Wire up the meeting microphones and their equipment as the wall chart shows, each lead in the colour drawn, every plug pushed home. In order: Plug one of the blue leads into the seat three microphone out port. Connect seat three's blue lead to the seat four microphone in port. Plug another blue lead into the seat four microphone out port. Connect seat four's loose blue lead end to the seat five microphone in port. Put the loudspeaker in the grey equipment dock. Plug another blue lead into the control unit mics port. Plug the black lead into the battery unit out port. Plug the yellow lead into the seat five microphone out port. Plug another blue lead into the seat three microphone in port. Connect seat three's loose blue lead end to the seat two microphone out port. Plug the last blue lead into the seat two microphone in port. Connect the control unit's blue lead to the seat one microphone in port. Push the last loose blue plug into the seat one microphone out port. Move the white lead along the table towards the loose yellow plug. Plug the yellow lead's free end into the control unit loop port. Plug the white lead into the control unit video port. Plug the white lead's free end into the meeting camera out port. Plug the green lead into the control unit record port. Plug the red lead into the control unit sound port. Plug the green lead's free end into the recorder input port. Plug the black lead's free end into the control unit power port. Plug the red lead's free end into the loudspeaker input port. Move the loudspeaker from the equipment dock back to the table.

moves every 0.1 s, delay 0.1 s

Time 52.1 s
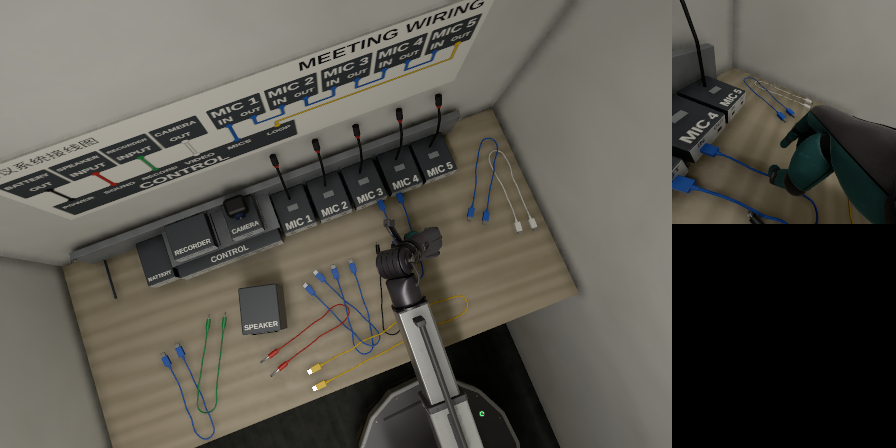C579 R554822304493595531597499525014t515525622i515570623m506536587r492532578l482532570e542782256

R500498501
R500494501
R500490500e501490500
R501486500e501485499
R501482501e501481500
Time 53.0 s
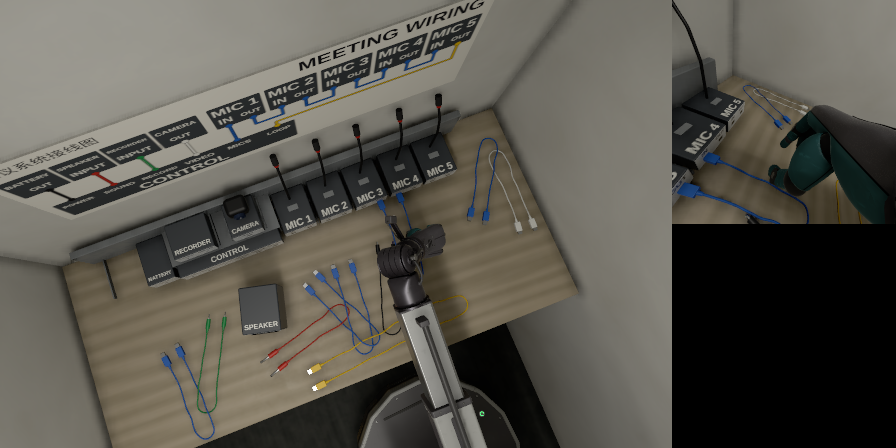C579 R555809304493595531597499525014t515525622i515570623m506536587r492532578l482532570e542768256

R500482501e500482500
R500490501e500489499
Re500495499
hold
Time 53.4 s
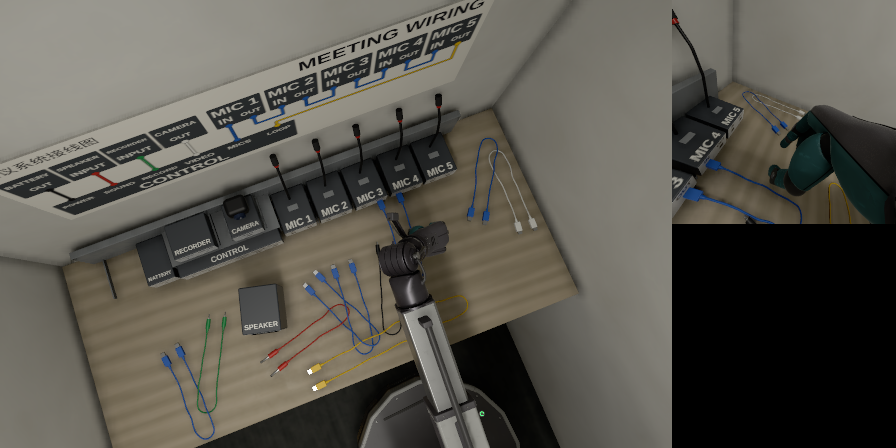C579 R554803304493595531597499525014t515525622i515570623m506536587r492532578l482532570e542764256

R501500500e500499499
R501493500e500492499
R500484500e500483499
R500479501e499479500
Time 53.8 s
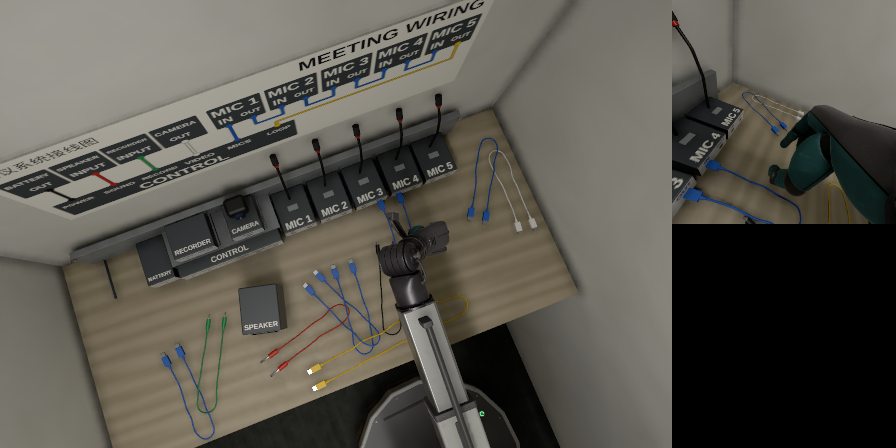C579 R555802304493595531597499525014t515525622i515570623m506536587r492532578l482532570e542762256

R500483501e500482500
R501484501e500483500
R500479500e501479500
R500477500e501477500
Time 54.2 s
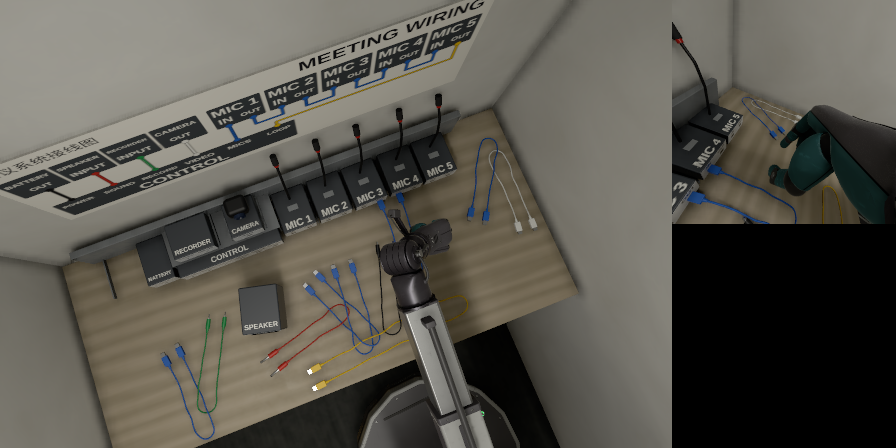C579 R555793304493595531597499525014t515525622i515570623m506536587r492532578l482532570e542752256

R500477501e501476500
R500479501e500478500
R500478501e501477500
R500478500e501478500
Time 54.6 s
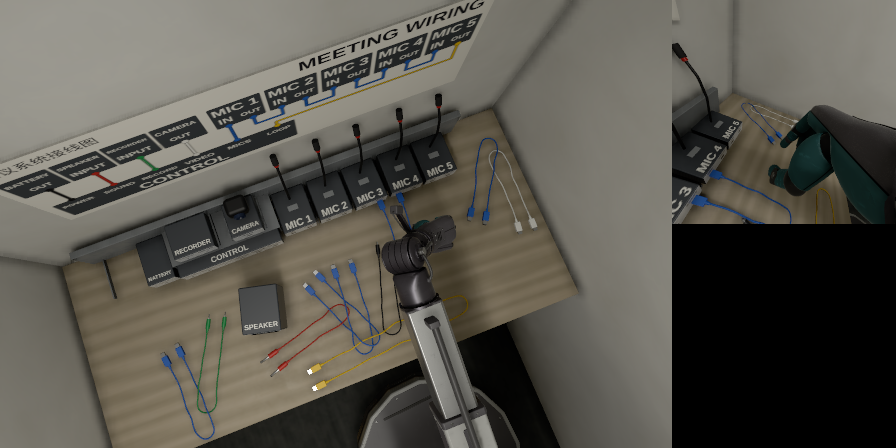C579 R554783304493595531597499525014t515525622i515570623m506536587r492532578l482532570e542742256

R501478500e500478499
R501479501e500479500
R500480501e500480500
R500486501e499485500
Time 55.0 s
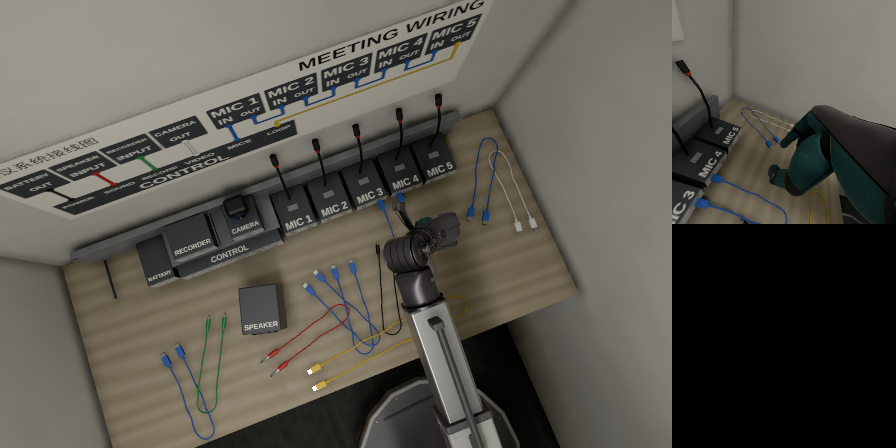C579 R555775304493595531597499525014t515525622i515570623m506536587r492532578l482532570e542736256

R500484500e500484500
R500480501e500479500
R500477501e500477500
R501484501e500484500
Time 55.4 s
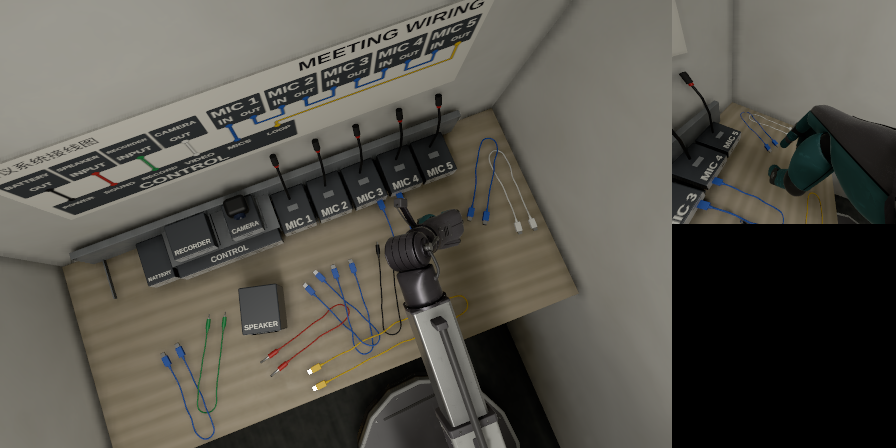C579 R554767304493595531597499525014t515525622i515570623m506536587r492532578l482532570e542726256

R501488500e501487499
R500484500e500483499
R500478501e499478500
R500478501e500478500
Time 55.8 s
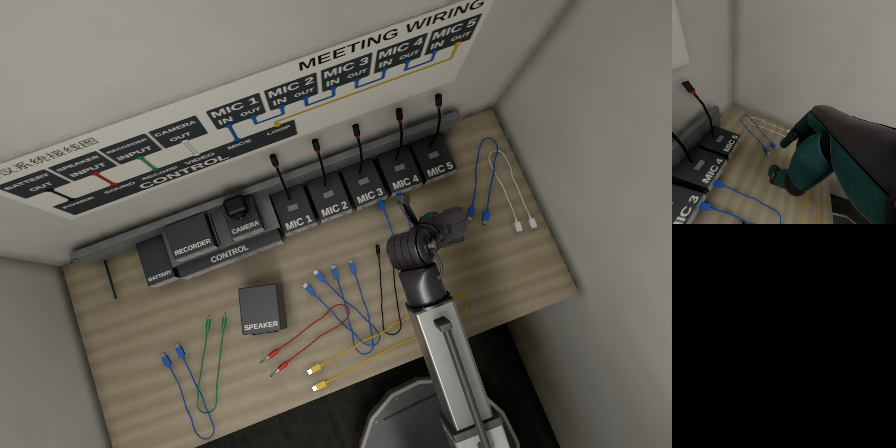C579 R554760304493595531597499525014t515525622i515570623m506536587r492532578l482532570e542719256

R501485501e500484500
R500484500e500483499
R500481501e500480500
R500481501e500480500
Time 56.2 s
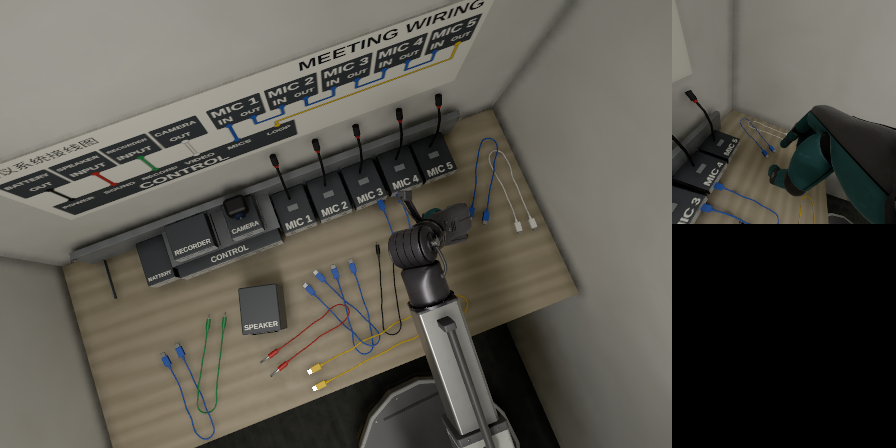C579 R554753304493595531597499525014t515525622i515570623m506536587r492532578l482532570e542713256

R501486501e501485500
R501489500e500489499
R500493500
Re499497500
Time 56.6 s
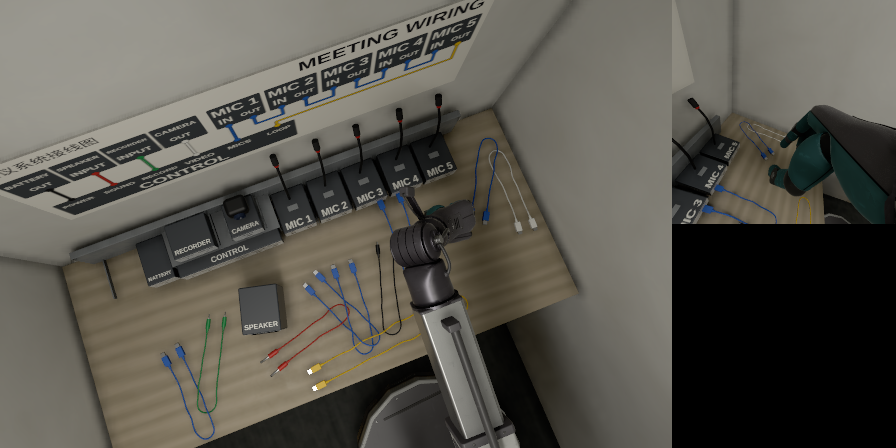C579 R555746304493595531597499525014t515525622i515570623m506536587r492532578l482532570e542706256

R500499501
hold
hold
hold
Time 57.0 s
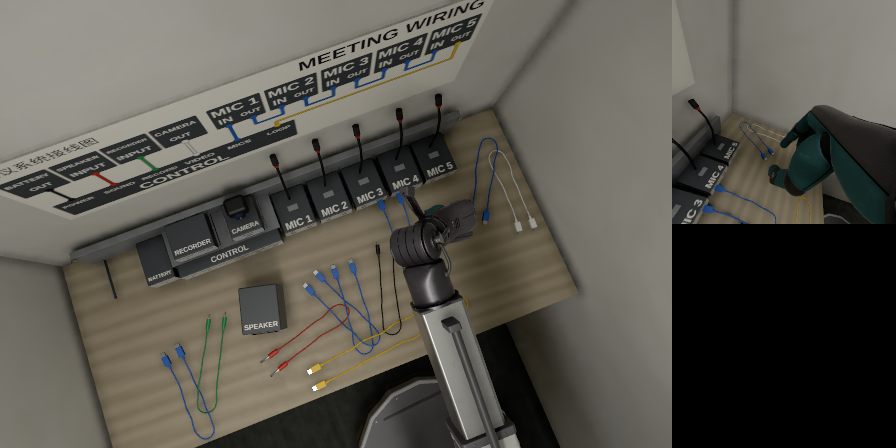C579 R554746304493595531597499525014t515525622i515570623m506536587r492532578l482532570e542706256

B502498500
B511493500
B523486500
B529482500
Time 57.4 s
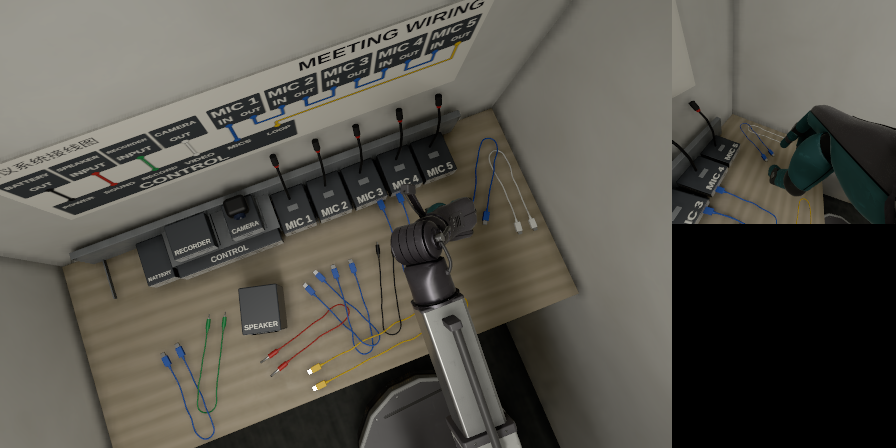C579 R555745308493595531597499525014t515525622i515570623m506536587r492532578l482532570e542706261

B525484500
hold
hold
hold
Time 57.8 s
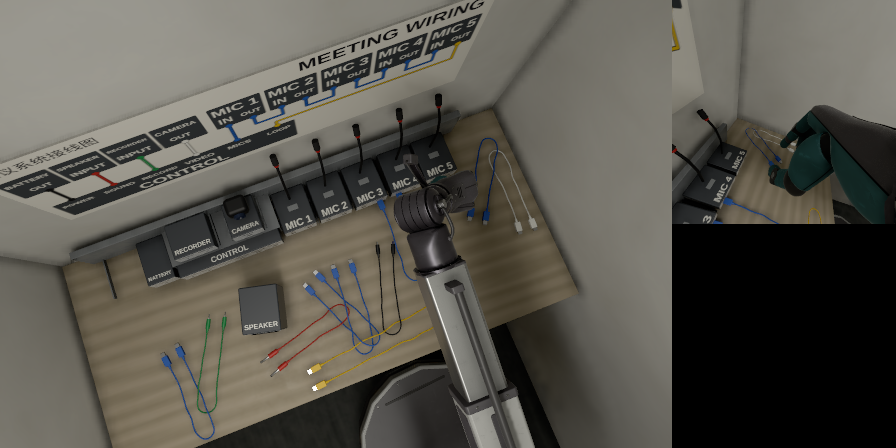C579 R556747318493595530597499525014t515525622i515570623m506536587r492532578l482532570e543706269

hold
hold
hold
hold
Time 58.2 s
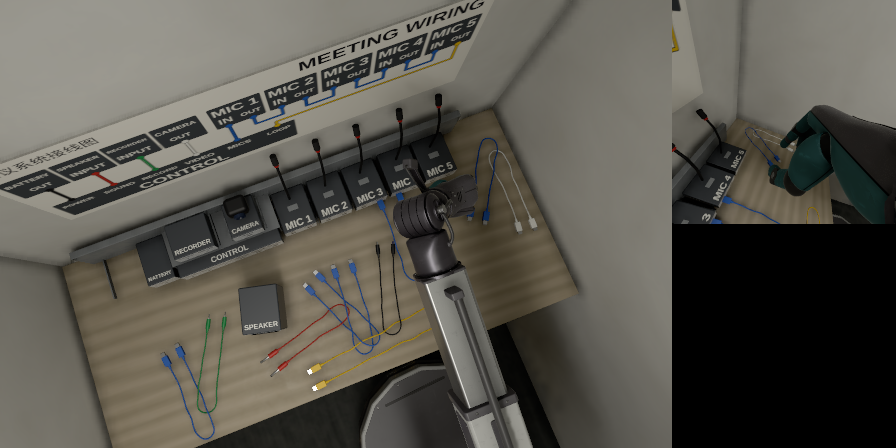C579 R556746316493595531597499525014t515525622i515570623m506536587r492532578l482532570e543706268

hold
R506512500
R512525500
R518537500500502500500
